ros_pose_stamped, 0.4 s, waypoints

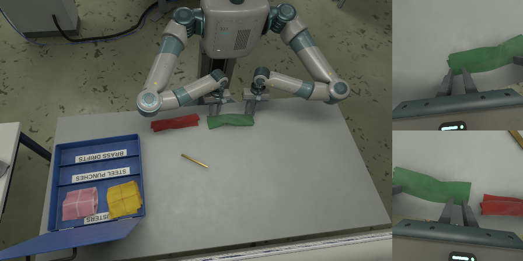R 378 -102 919, 15 0 -99, 5 -100 0, 26. L 389 94 920, 18 -2 -98, -13 -99 -1, 28. Base. Camera 1030 -316 2045, -45 8 -89, 11 99 4
right_pose: {position: {x: 0.3780, y: -0.1023, z: 0.9185}, orientation: {x: 0.997, y: 0.023, z: 0.073, w: 0.000}}
right_gripper: {position: 0.0262}
left_pose: {position: {x: 0.3887, y: 0.0943, z: 0.9197}, orientation: {x: 0.994, y: -0.066, z: 0.092, w: 0.003}}
left_gripper: {position: 0.0277}
base: {forward: 0.0000, left: 0.0000, turn_left: 0.000}

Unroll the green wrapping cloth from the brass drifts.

right_pose: {position: {x: 0.3759, y: -0.1019, z: 0.8972}, orientation: {x: 0.997, y: -0.004, z: 0.077, w: 0.002}}
left_pose: {position: {x: 0.3861, y: 0.0933, z: 0.8980}, orientation: {x: 0.995, y: -0.041, z: 0.094, w: 0.004}}
base: {forward: 0.0000, left: 0.0001, turn_left: 0.000}
